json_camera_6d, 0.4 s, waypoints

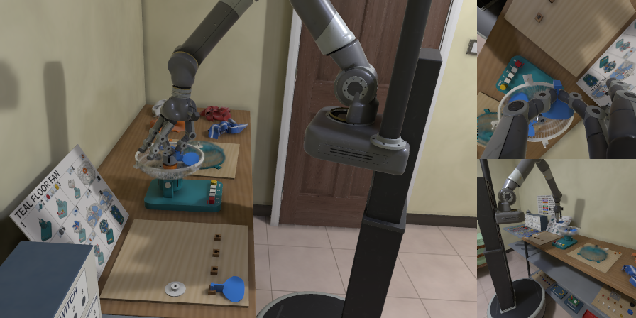R -204 -35 1336, -15 92 37, -80 10 -59, 0, tips 0 -10 175, 30 99 175, 0 11 177, -30 101 174. Base. Camera 805, 6 -91 -42
{"arm": {"position": [-0.204, -0.035, 1.336], "rotation": [0.578, 0.383, -0.721, -0.802, 0.102, -0.589], "gripper": 0.000, "thumb": [0.000, -0.010, 0.175], "index": [0.030, 0.099, 0.175], "middle": [0.000, 0.011, 0.177], "ring": [-0.030, 0.101, 0.174]}, "base": [0.000, 0.000, 0.000]}

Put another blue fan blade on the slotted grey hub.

{"arm": {"position": [-0.252, -0.081, 1.404], "rotation": [0.932, 0.212, -0.294, -0.343, 0.255, -0.904], "gripper": 0.000, "thumb": [0.000, 0.011, 0.164], "index": [0.030, 0.099, 0.175], "middle": [0.000, -0.022, 0.158], "ring": [-0.030, 0.108, 0.170]}, "base": [0.000, 0.000, 0.000]}
